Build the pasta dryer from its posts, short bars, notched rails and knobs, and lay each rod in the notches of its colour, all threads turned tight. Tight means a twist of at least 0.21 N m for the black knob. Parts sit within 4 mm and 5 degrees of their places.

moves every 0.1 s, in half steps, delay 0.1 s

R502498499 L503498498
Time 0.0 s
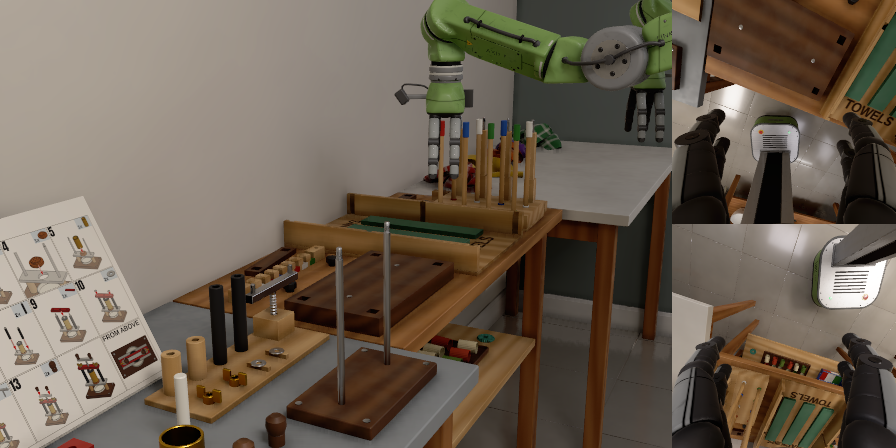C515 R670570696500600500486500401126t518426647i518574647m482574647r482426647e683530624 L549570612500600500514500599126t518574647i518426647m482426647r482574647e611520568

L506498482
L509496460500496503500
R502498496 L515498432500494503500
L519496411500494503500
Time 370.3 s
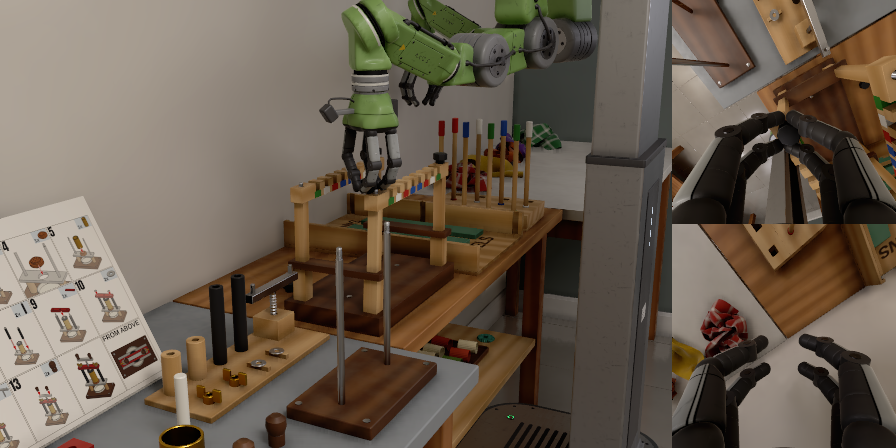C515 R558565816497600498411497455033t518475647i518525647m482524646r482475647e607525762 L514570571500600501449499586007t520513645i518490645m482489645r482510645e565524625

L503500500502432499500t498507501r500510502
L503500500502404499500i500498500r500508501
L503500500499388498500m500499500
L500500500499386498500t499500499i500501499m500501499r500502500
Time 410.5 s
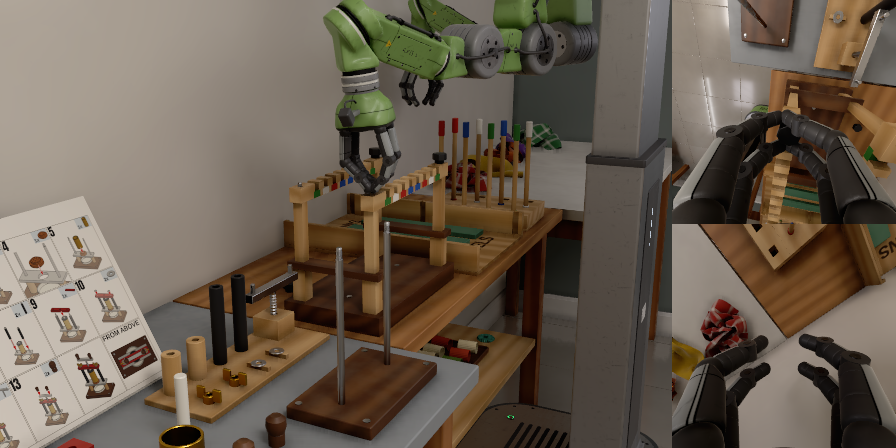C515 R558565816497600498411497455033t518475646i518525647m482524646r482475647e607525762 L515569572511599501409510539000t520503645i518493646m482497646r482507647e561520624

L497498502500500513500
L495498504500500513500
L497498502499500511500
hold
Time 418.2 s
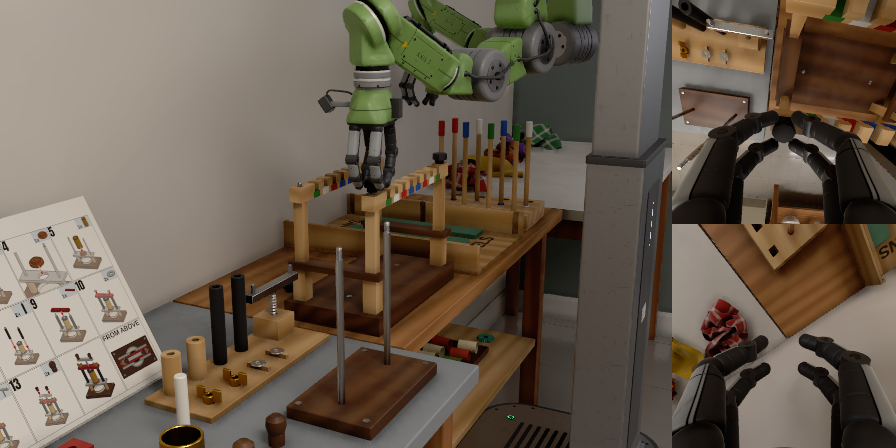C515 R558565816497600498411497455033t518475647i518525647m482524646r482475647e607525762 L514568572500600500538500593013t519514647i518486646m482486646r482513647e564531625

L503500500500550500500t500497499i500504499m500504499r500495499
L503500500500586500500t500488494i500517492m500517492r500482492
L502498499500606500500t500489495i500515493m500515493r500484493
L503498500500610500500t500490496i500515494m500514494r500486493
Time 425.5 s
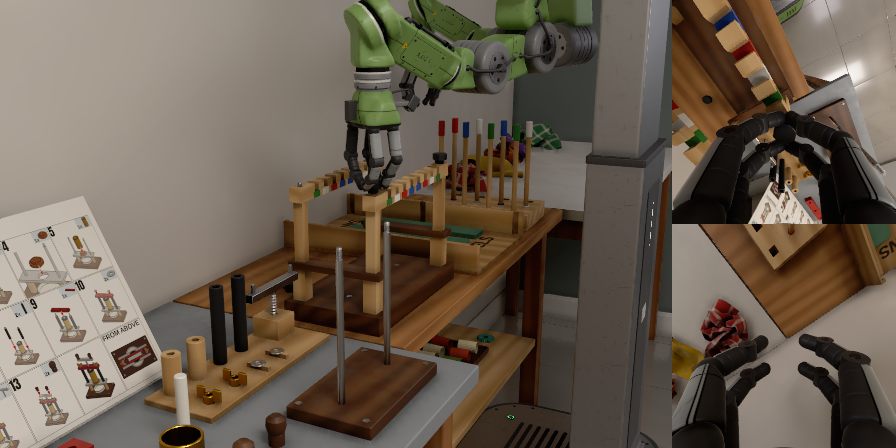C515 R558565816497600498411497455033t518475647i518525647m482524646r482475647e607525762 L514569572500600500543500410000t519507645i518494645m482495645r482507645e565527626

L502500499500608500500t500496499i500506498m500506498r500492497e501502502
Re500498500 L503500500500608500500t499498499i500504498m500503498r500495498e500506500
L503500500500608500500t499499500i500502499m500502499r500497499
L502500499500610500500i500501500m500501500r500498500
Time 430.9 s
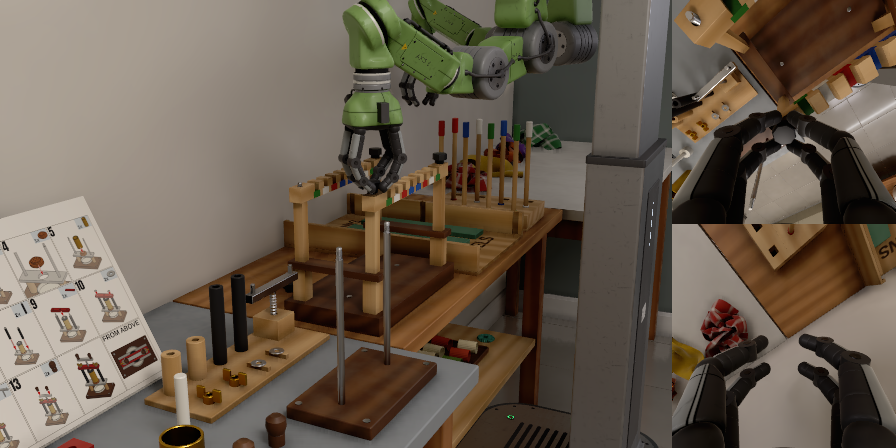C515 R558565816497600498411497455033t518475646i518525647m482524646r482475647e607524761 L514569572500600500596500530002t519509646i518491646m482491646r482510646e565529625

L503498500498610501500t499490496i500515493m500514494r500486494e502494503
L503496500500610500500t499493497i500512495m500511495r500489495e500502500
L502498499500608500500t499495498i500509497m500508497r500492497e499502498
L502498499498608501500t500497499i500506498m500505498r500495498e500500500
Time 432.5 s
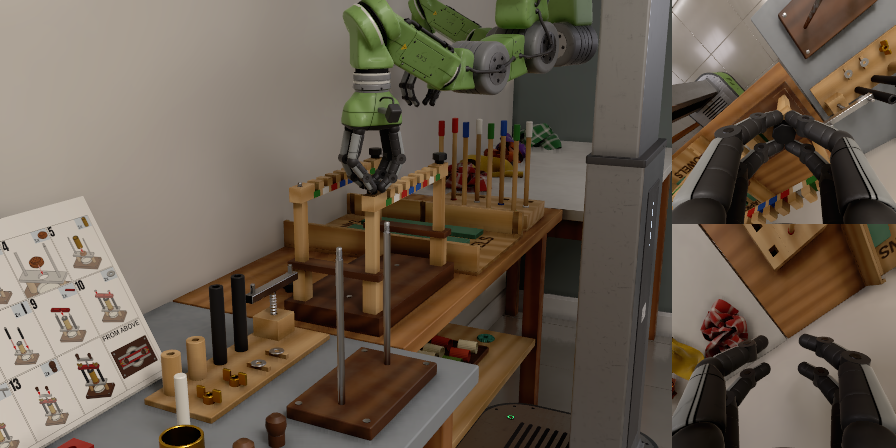C515 R558565816497600498411497455033t518475647i518525647m482524646r482475647e607525761 L514569572500600500404500473002t519508646i518491646m482493646r482509646e565528626

L503500500500610500500t500497499i500506498m500504499r500496499e501502502
L502500499498610501500i500507498e500500500
L502498499498610501500t499499500i500503499m500501500r500497499e501498502
L503498500500602500500t499500500i500502499m500499500r500498499
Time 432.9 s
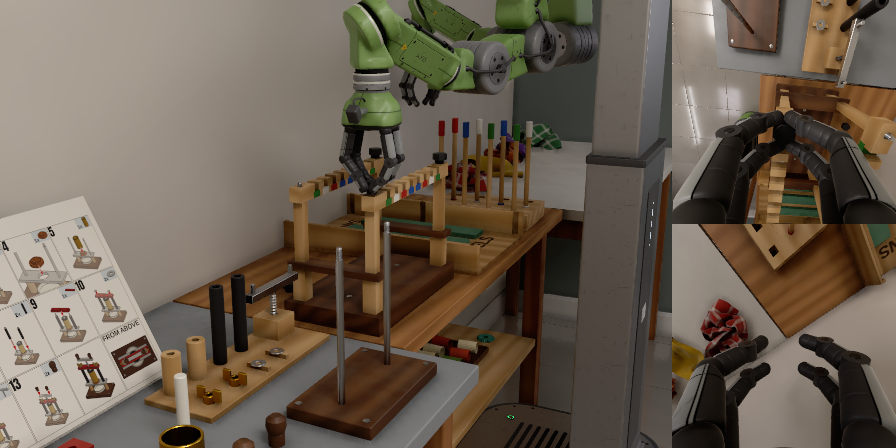C515 R558565816497600498411497455033t518475646i518525647m482524646r482475647e607525761 L514569572500600500413500550000t519507646i518492646m482495645r482509646e565528626

L503500500500564500500t499500500i500501499r500499499
L503500500500524500500t500501500i500501500m500499500r500499500
Lm500498501
L502498499i500501500
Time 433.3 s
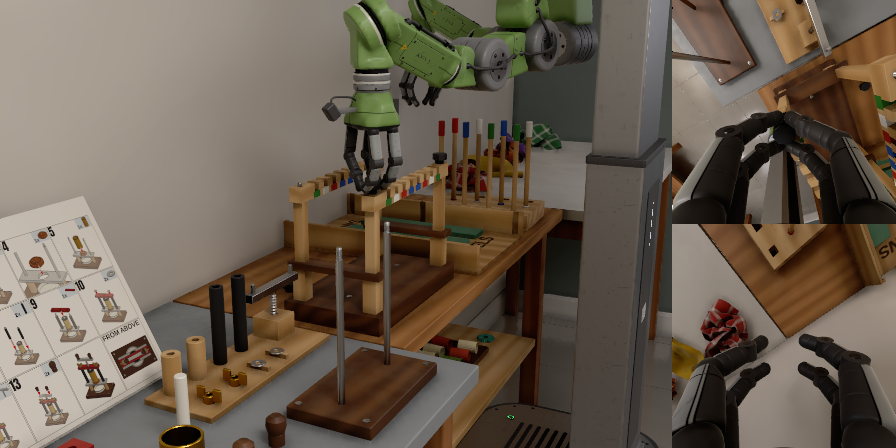C515 R558565816497600498411497455033t518475646i518525647m482524646r482475647e607525761 L514569572500600500447500585000t519508646i518492646m482494645r482509646e565526626

Lr500499500
Li500500499r500500499
Lt499503501i500497500m500496501r500503500
Lt499509501i500492501m500490501r500508501
L503500500500494500500t500512501i500489501m500487501r500511501
L503500500500480500500i500491500r500509500
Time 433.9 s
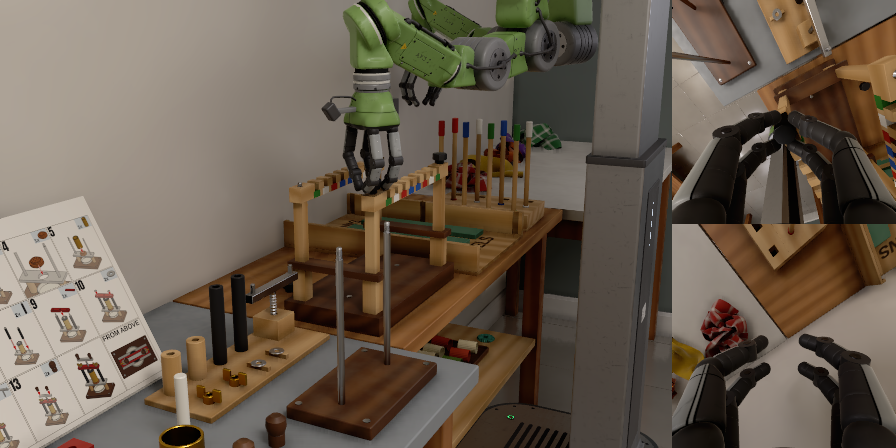C515 R558565816497600498411497455033t518475646i518525647m482524646r482475647e607525761 L514569572500600500446500584011t518514647i518487647m482487647r482514647e565526626

L503498500500446500500
L502498499500412500500i500497500
L502500499501396502500
L502498499501392502500
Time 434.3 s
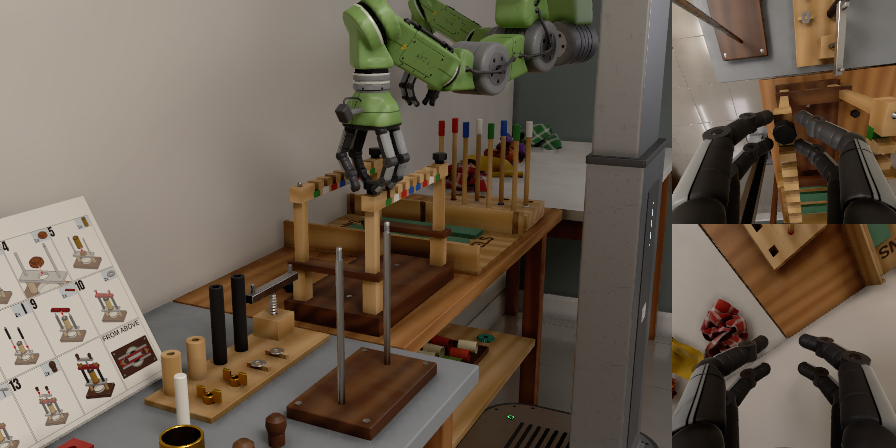C515 R558565816497600498411497455033t518475646i518525647m482524646r482475647e607525761 L514569572500600500420500560024t519520647i518480647m482480647r482520646e565528626

L503498500500390500500e498510497
L503498500500390500500e500502500
L503500500500392500500
L503498500500392500500e497502500
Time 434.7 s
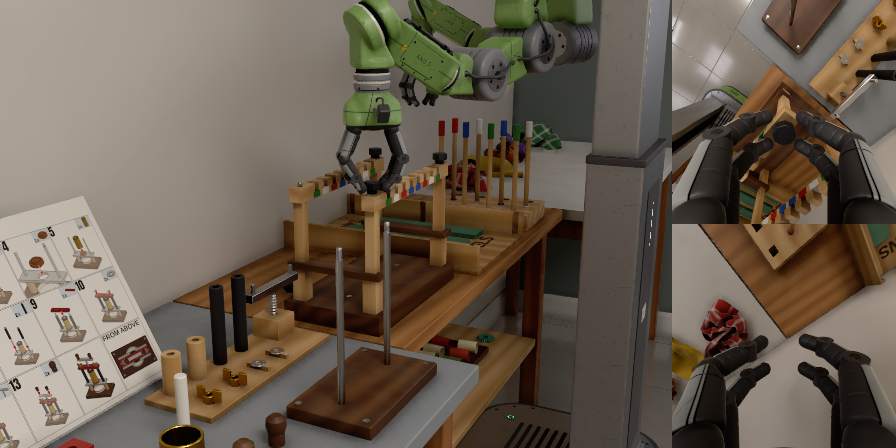C515 R558565816497600498411497455033t518475646i518525647m482524646r482475647e607524761 L514569572500600500403500475025t519520647i518480647m482480647r482521646e565530625

Re500500500 L503498500500390500500e500494500
L503500500500390500500e500496500
L503500500500390500500e499502498
L502498499501392502500e498500497
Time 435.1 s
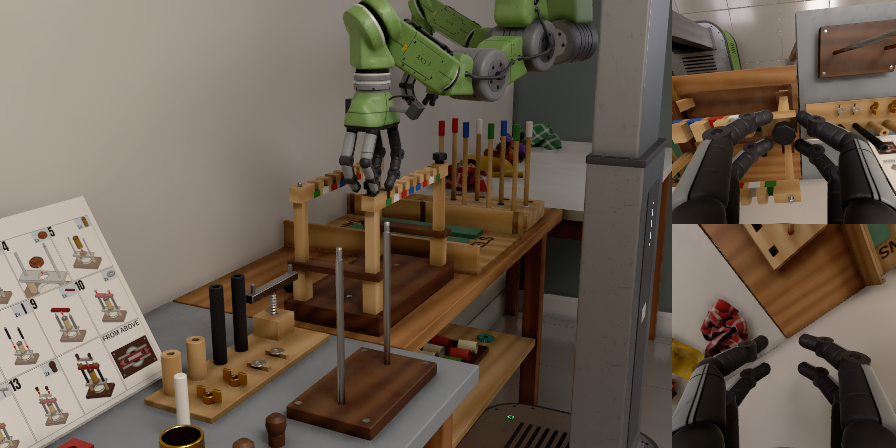C515 R558565816497600498411497455033t518475646i518525647m482524646r482475647e607525761 L514569572500600500450500413025t519520647i518480647m482480647r482521646e565531625

L502498499501392502500e499498498
L503498500500390500500e499498498
Re500502500 L503500500502390499500e500496500
L503500500500392500500e499498498
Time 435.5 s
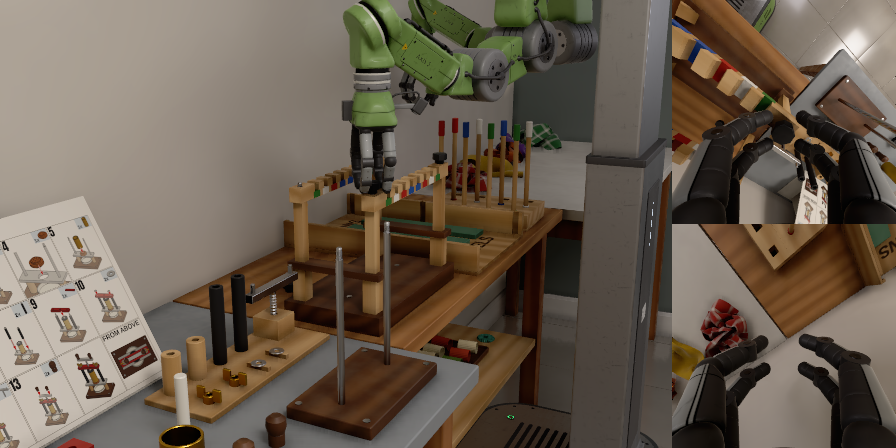C515 R558565816497600498411497455033t518475646i518525647m482524646r482475647e607525761 L514569572500600500527500404025t519520647i518480647m482480647r482521646e565531625

L503498500500392500500e499502498
L503498500501390502500e499502498
L502498499501390502500e499500498
L503500500500390500500t500498500i500502500m500502500r500498500e499498498
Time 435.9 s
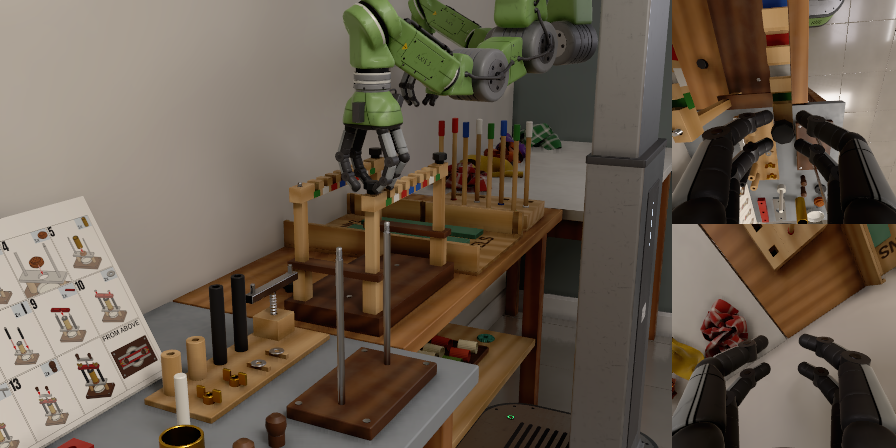C515 R558565816497600498411497455033t518475646i518525647m482524646r482475647e607525762 L514569572500600500588500452025t519520647i518480647m482480647r482521646e564531625

L503500500500392500500t500495498i500505498m500506498r500496499e499500498
L503498500500392500500t500497500i500503500m500503500r500498500e499500498
L503498500500390500500t500498499i500502499m500503499r500498499e499500498
L502498499501398502500t500493498i500510497m500510497r500490497e499500498
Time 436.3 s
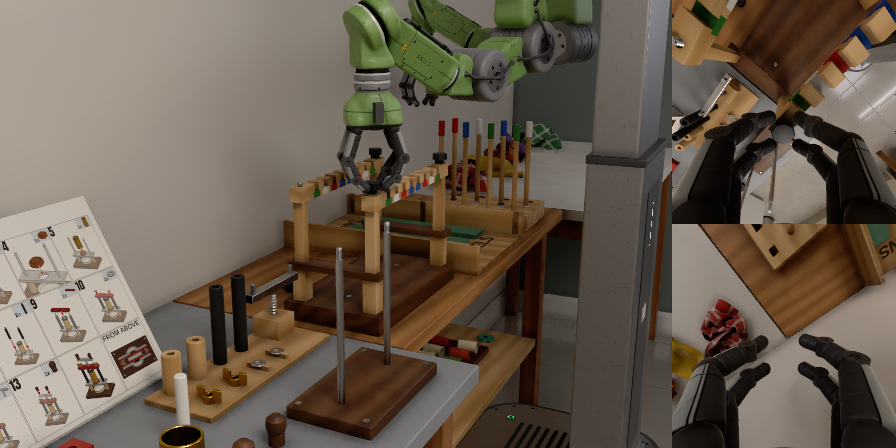C515 R558565816497600498411497455033t518475646i518525647m482524646r482475647e607525762 L514569572500600500596500529018t519517646i518483646m482483646r482518646e564531625

L502500499501436502500t500498500i500501500m500502500r500499500
L503500500500476500500t500497501i500502501m500503501r500498501
L503498500500498500500t500498502i500501502m500501502r500499502
L503498500500512500500t500496501m500503501
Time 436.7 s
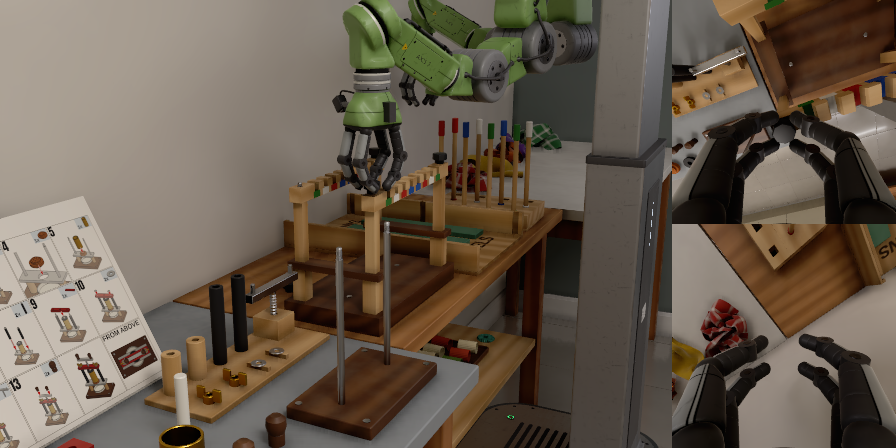C515 R558565816497600498411497455033t518475646i518525647m482524646r482475647e607525762 L514569572500600500577500563011t519513646i518486646m482488646r482515646e564531625

L503498500500550500500i500504500r500496500
L503500500500586500500t500495498i500506498m500506498r500494498
L502500499498604501500t500492496i500512495m500512494r500489495
L502500499498608501500t500490495i500515493m500515493r500486494
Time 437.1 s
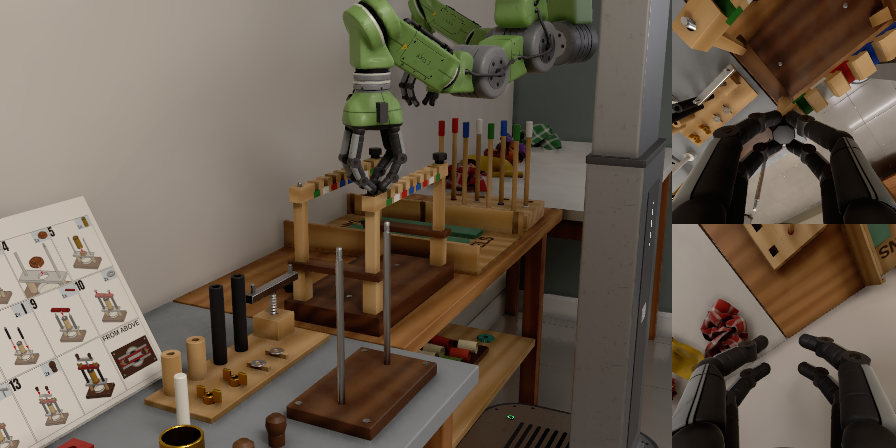C515 R558565816497600498411497455033t518475646i518525647m482524646r482475647e607525762 L514569572500600500597500525002t519508646i518491646m482493646r482509645e565529625

L503498500500610500500t499493497i500511495m500510495r500490496e501494502
L503496500500608500500t499495498i500508497m500507497r500493497
Re498498501 L502496499500608500500t499497499i500506498m500505498r500495498e499502498
L502498499500610500500t499498499i500504499m500504499r500496499e500502500
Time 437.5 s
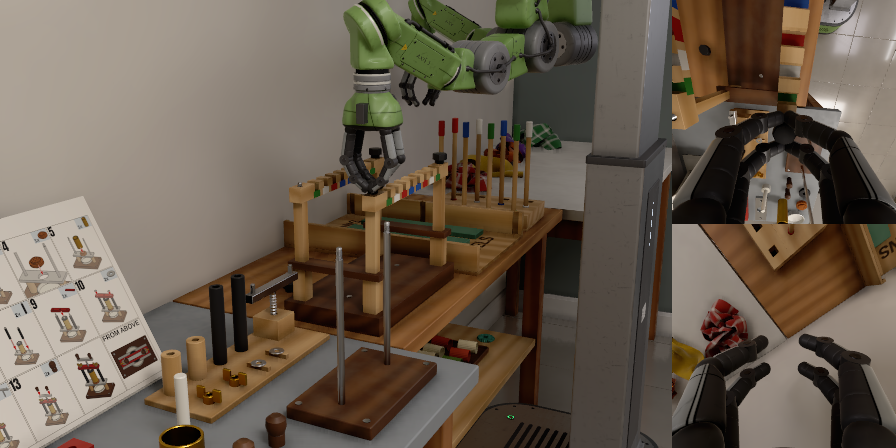C515 R558565816497600498411497455033t518475646i518525647m482524646r482475647e607525762 L514569572500600500586500449000t519506645i518493645m482495645r482507645e565527626

L502498499498610501500t499499499i500503499m500502499r500498499e501500502
L503498500498608501500t499500500i500502500m500501500r500499500e502498503
L503498500500608500500i500501500m500499500r500500501e501500502
L503498500500608500500t500501500e500500500
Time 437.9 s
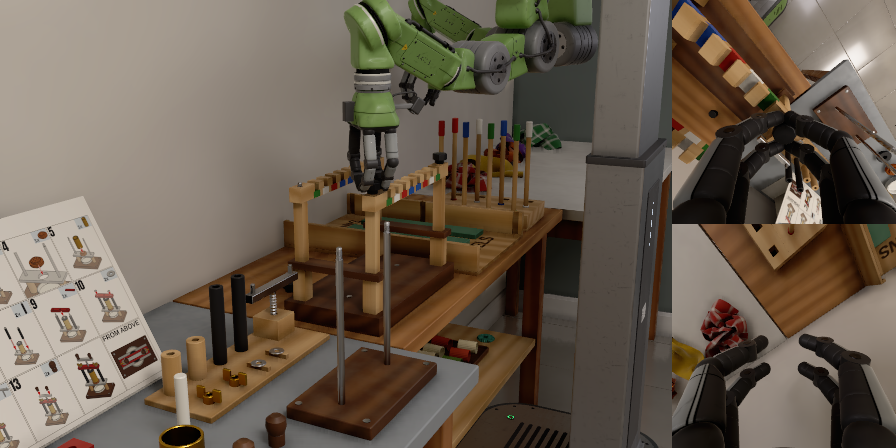C515 R558565816497600498411497455033t518475646i518525647m482524646r482475647e607525761 L514569572500600500524500403000t519507646i518493646m482494645r482508645e565528626

L502498499500608500500i500499500r500501500e500500500
L503498500500610500500t500501500m500499500e500502500
L503500500500610500500r500501500e501502502
L503500500498608501500t499499500i500503499m500501500r500498499e501502502
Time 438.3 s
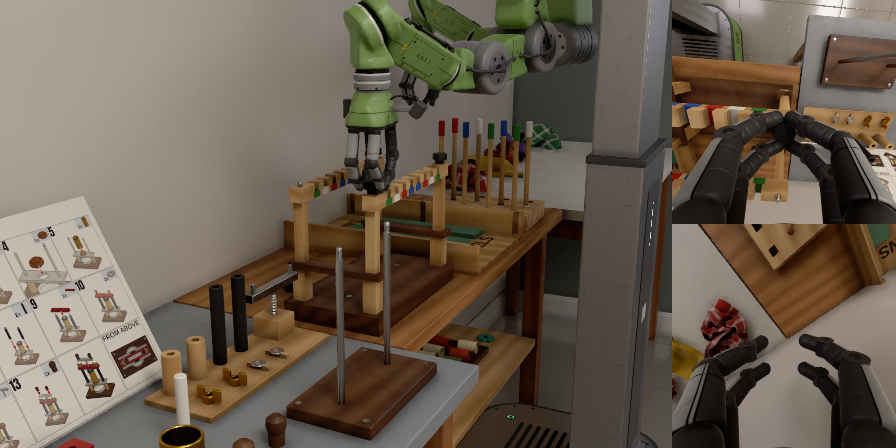C515 R558565816497600498411497455033t518475646i518525647m482524646r482475647e607525761 L514569572500600501447500415001t519508646i518491646m482493645r482510646e565528626

L502500499498608501500t499496499i500505498m500505499r500495498e501502502
L502500499500610500500i500506498r500494498e501500502
L503498500500610500500t500498499i500505498m500503498r500495498e500498500
L502498499500608500500t500499500i500503499m500501499r500497499e501502502
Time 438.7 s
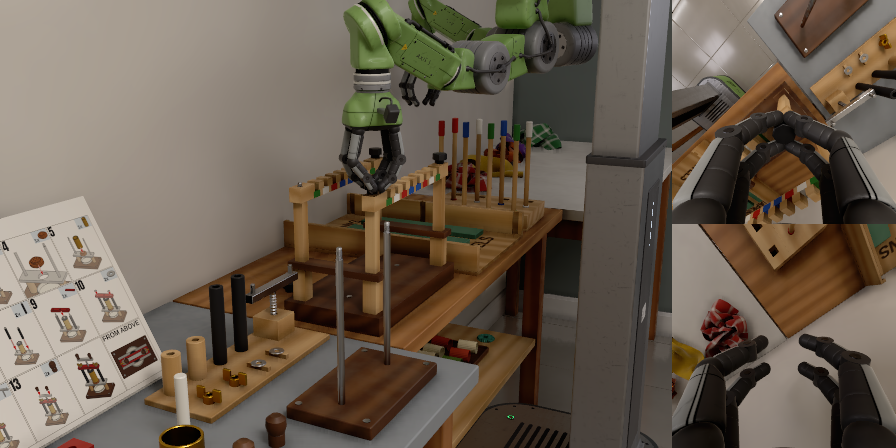C515 R558565816497600498411497455033t518475646i518525647m482524646r482475647e607525761 L514569572500600500402500478000t519506645i518492646m482495645r482509645e565528626

L502500499498608501500t500501500i500502499m500499500r500499500e501502502
L503498500498608501500i500501499e502498503
L503498500500610500500i500501500m500499501r500500501e501498502
L503500500500602500500t499501501i500500501m500498501
